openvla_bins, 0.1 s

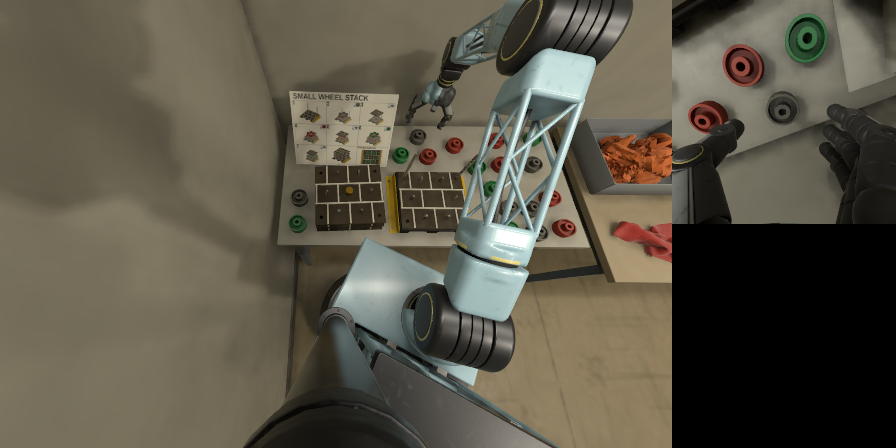R 392 -455 996, -1 32 95, -89 -43 14, 108, tips 0 -67 176, 30 65 178, 0 65 178, -30 65 178. Base. Camera 928, 0 -33 -94

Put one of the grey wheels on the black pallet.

128 130 134 128 128 128 182 128 128 128 128 128 128 128 128 128 128 128 128 128 128 128
